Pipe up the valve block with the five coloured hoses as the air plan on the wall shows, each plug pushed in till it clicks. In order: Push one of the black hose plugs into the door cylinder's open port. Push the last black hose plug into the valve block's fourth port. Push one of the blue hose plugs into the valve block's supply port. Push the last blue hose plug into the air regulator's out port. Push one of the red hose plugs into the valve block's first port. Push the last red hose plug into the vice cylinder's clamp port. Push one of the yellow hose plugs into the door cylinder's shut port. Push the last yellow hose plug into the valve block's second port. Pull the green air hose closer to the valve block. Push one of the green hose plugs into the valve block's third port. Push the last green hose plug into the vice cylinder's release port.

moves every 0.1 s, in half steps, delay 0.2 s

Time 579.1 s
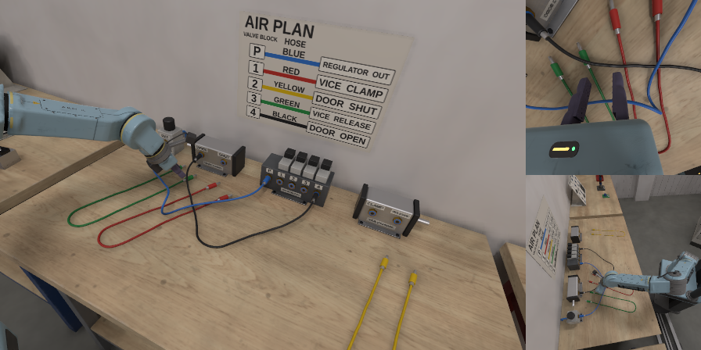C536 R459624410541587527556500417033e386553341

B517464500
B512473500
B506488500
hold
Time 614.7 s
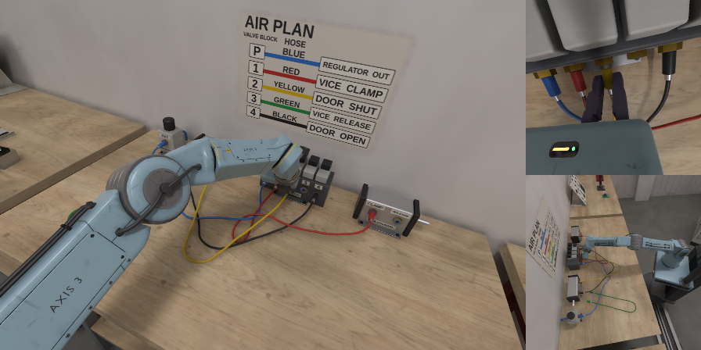C536 R534629411527587541591491459013e466570333

R504500507
R501500504
R498500498
R497500496
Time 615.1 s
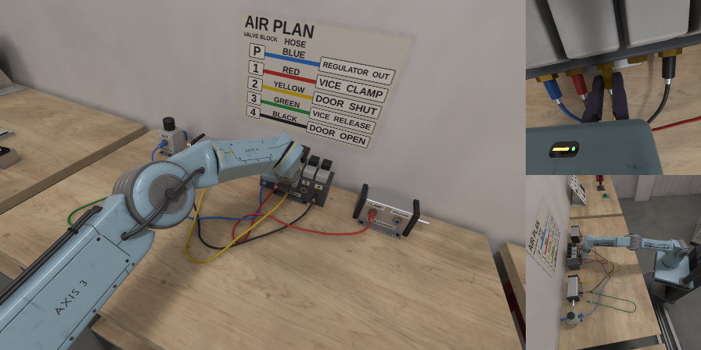C536 R535629412527587541591491459013e466570333

R497500495
hold
hold
R499500494498500500514
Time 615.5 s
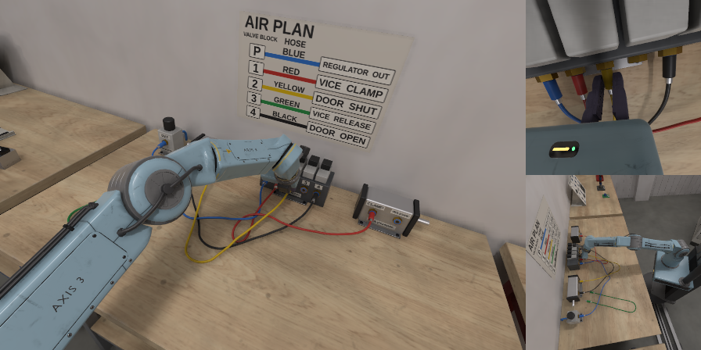C536 R535629412528586542590491458013e465569333

R499500494498500500509
hold
R500496498
R496480493
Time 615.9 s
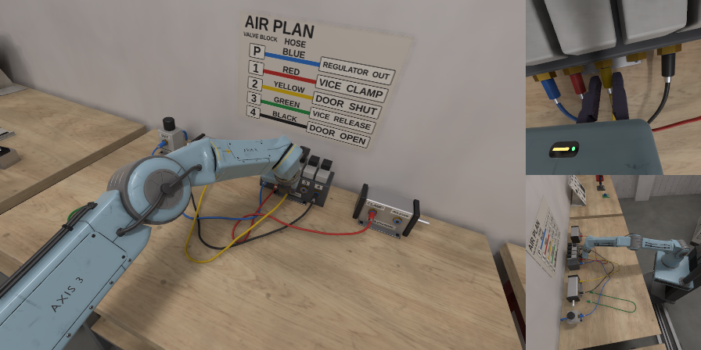C536 R535629411528587542590491458022e465568333

R491460484
R473446475
R455446466498502502511
R426466468499506504500
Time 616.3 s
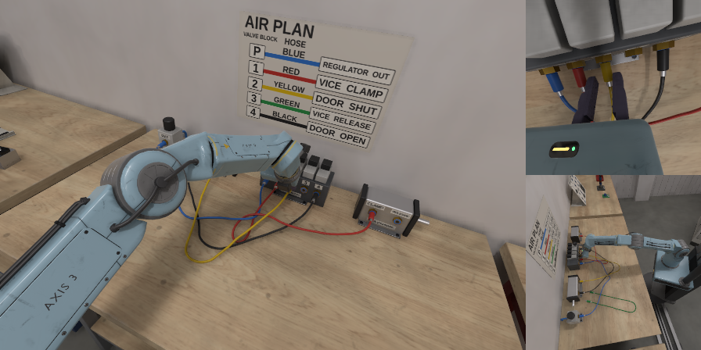C536 R533623408528587542590491458022e461560331

R407490474499508504500
R398502478496510503500e416446490
R400502477496510503500e418454488
R396502478499508504500
